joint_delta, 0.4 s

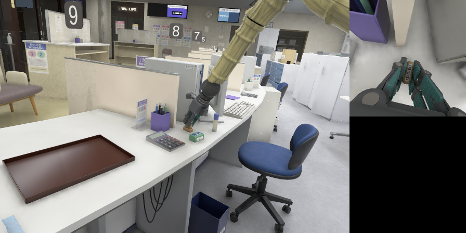R joints 130 30 -17 94 12 -2 -23, 773 -665 50, 43 -20 -88, -41 -91 0, 15. Torso joints 563. Camera 474 378 441, 32 -89 -32, -93 -36 8

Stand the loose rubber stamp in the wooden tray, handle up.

R509493495503501493503495
